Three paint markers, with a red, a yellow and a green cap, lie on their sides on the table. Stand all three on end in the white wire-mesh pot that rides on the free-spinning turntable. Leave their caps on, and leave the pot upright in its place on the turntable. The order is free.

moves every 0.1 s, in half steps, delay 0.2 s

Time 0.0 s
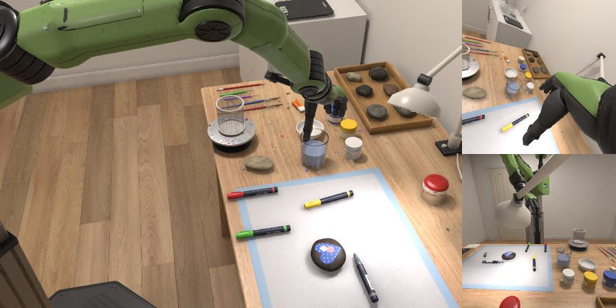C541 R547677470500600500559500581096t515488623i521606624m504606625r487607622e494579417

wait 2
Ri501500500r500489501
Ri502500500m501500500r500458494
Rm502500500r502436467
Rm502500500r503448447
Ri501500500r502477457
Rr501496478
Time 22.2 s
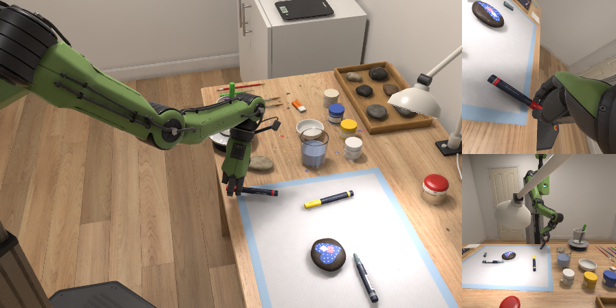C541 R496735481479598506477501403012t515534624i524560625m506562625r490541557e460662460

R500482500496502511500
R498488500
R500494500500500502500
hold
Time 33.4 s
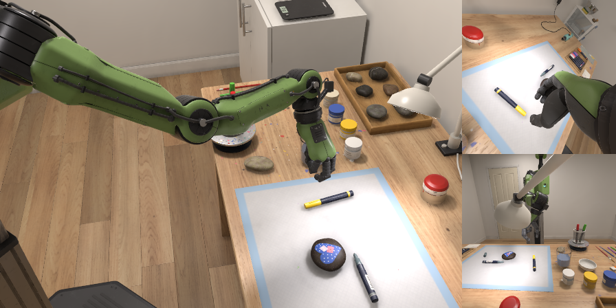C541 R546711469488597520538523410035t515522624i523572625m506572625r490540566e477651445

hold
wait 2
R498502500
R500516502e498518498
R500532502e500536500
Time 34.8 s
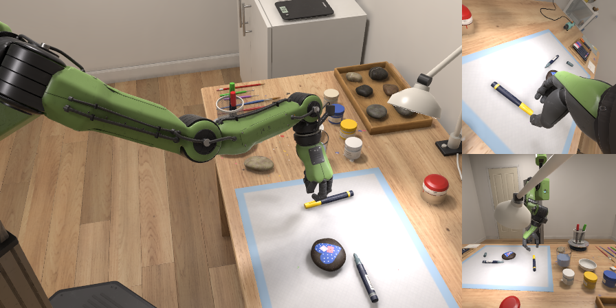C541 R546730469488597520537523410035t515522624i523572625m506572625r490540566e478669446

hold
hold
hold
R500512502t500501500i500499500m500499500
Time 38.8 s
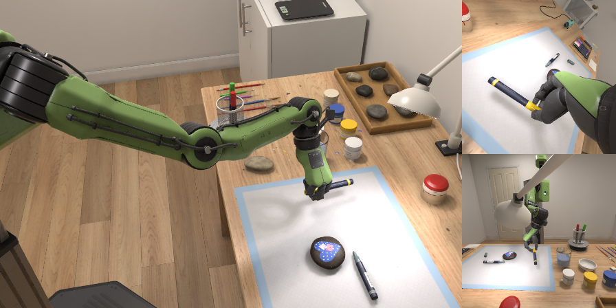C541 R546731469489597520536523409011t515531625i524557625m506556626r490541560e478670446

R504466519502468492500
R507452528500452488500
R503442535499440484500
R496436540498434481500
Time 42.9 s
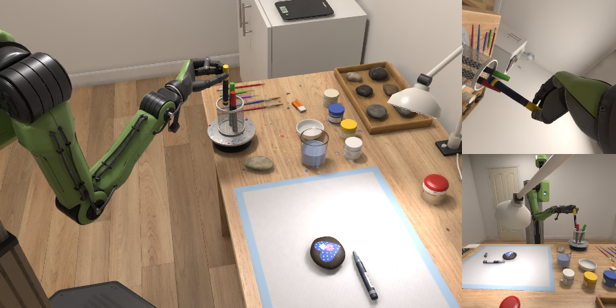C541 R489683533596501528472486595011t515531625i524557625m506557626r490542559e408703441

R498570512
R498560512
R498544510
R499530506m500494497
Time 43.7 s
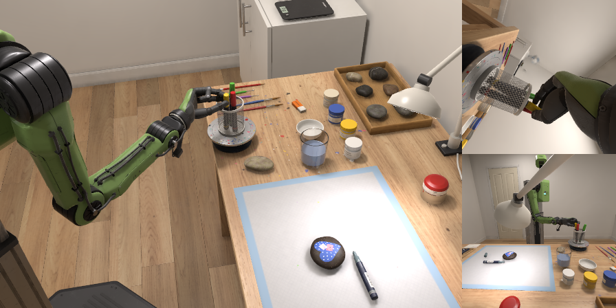C541 R489705537596501528472486595011t515531625i524557625m506556626r490542559e407703441

Rt500498500i500502500m500503500
Rt500497500i500504500m499504500
Rt500496500i500505500m499504500
Rt500495500i500509500m500510500r500499503
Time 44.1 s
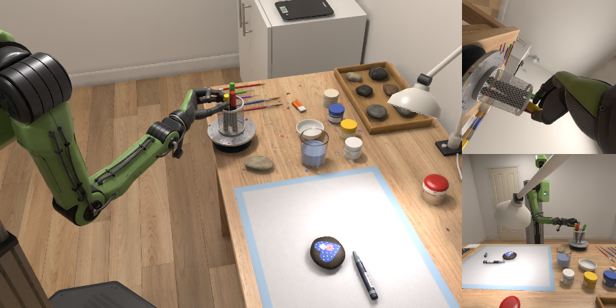C541 R489706537596501528472486595016t515528625i524559625m506559626r490542559e407703441

Rt500498499r500499505
Rr500499505
Rt500501500m500501500r500499504
hold
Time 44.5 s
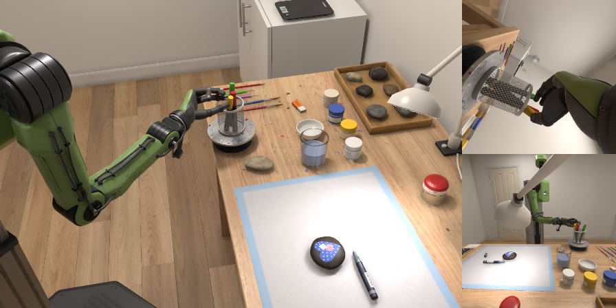C541 R489706537596501528472486595028t515525624i524568625m506569626r490541563e407703441

hold
Rr500500501
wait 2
R498496500
R494490499502500502500
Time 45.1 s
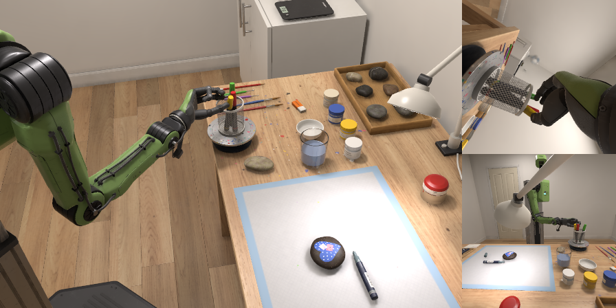C541 R489705537596501528472486595028t515525625i524568625m506568626r490540566e407703441

R490478498504500513500
R488468498506498524500
R488464500501496537500
R489464502493496547500t500497500i500504500m500504500
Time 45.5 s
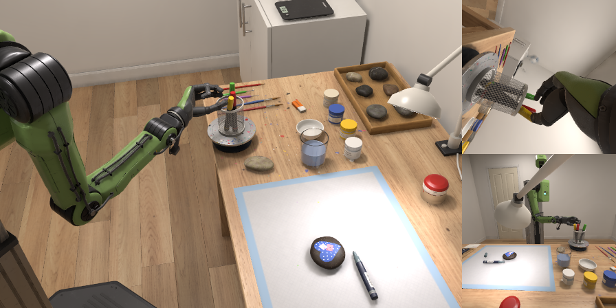C541 R486701537595513529473480594028t515525625i524568625m506568626r490540566e405703441

R489464502488496553500t500488500i500512500m500512500
R487468504484496552500t500480500i500520500m500520500
R483472503482498551500t500482500i500517500m500517500
R478472500480500551500
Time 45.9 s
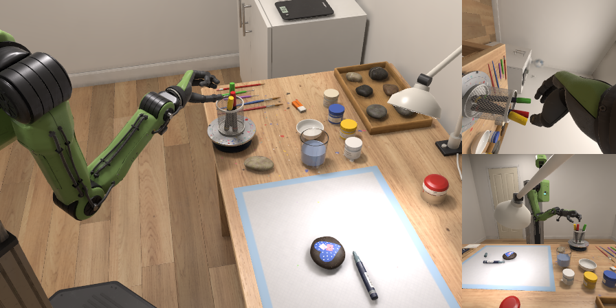C541 R484695537584545530478479595049t515515625i524579626m506579626r490540566e409702447

R472468497476500548500
R466466495473500546500
R459460492469500545500
R451454488470502547500
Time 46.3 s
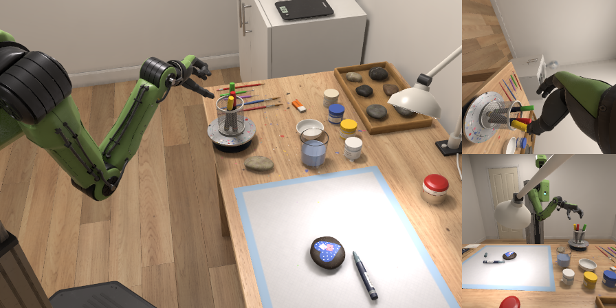C541 R476689536558580517484491598070t515504625i524589625m506589626r490540566e417698460

R450448486484518552500
R450448484498534553500
R460458488507540546500
R471472492513538537500
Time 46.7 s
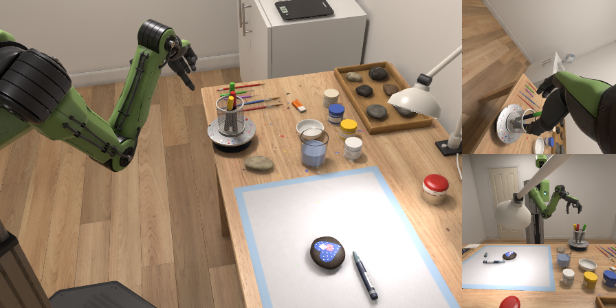C541 R464678532526596504503495600070t515504625i524589625m506589626r490540566e424690474

R483484495511530527500
R490490498509522518500
R496494499506512509500
R498498500
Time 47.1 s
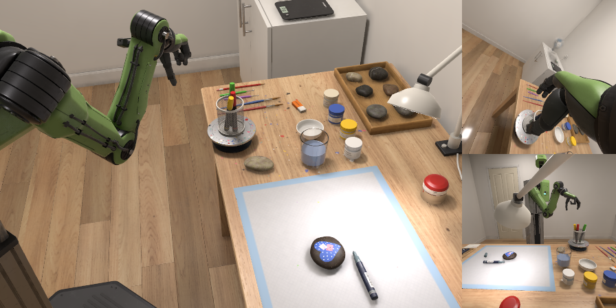C541 R460675532509599509525489596070t515504625i524589625m506589626r490540566e424689475

R498500500500502502500
hold
R500500500500500500500
hold
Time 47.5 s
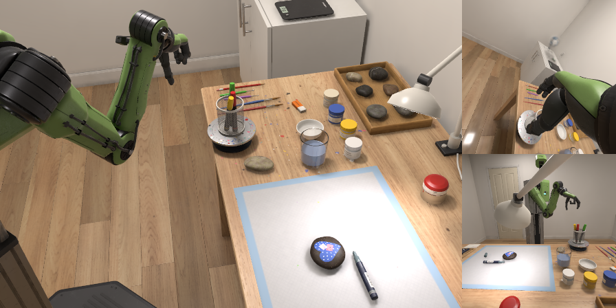C541 R460675532508599509527489596070t515504625i524589625m506589626r490540566e424689475

hold
hold
hold
hold
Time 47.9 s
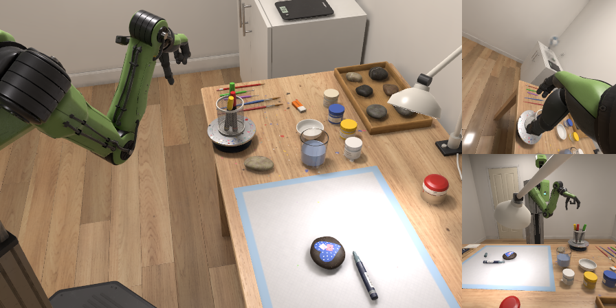C541 R460675532508599509526489596070t515504625i524589625m506589626r490540566e424689475

hold
hold
hold
hold
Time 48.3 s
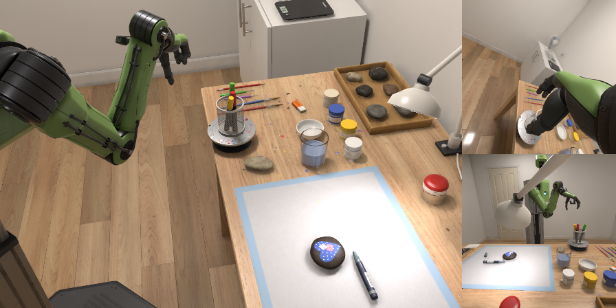C541 R460675532508599509526489596070t515504625i524589625m506589626r490540566e424689475

done
